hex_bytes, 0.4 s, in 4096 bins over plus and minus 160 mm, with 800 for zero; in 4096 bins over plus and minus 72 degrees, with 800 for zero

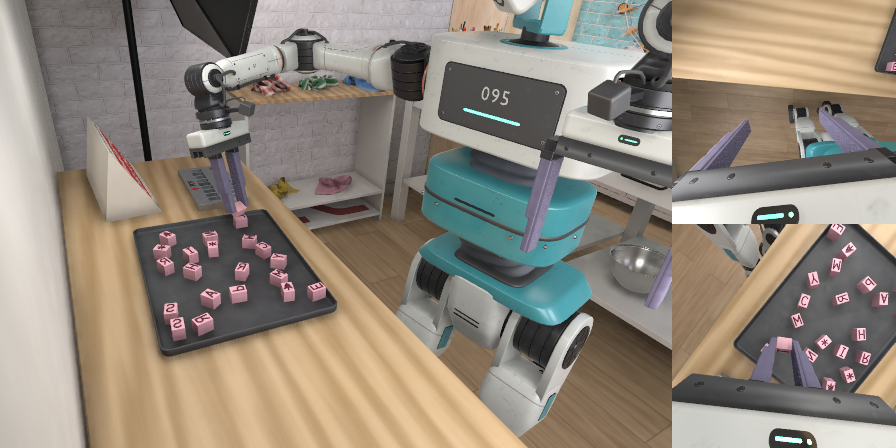R -187 452 901, 22 96 -14, -54 0 -84, 27. L 304 275 443, 0 100 0, -68 0 73, 128. Base. Camera 530, 3 48 88, 100 -6 0

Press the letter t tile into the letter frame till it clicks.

7108E07CB80360280FFFF800800800800800800000800800800
